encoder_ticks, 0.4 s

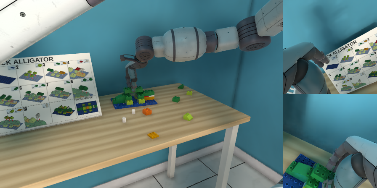R joints 61 27 -76 86 19 -73 79, 755 -61 825, 4 -1 -100, 97 -25 4, 26, tips 21 35 153, 30 81 154, 5 81 154. L joints 33 53 -3 112 50 -89 20, 637 451 1132, 0 0 -100, -100 0 0, 119, tips 21 14 152, 30 -130 154, 6 -130 154. Torso joints 561. Base. Camera -151 461 1199, 78 -50 -37, -53 -85 1
2743,2358,1183,3031,2262,1214,2951,26,21,35,153,30,81,154,5,81,154,2423,2654,2010,3325,2619,1040,2271,119,21,14,152,30,-130,154,6,-130,154,561,0,0,2048

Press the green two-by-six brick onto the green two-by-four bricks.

2739,2357,1184,3029,2255,1220,2957,11,24,63,144,29,61,148,6,71,151,2422,2654,2011,3325,2619,1040,2271,119,21,14,152,30,-130,154,6,-130,154,561,0,0,2048
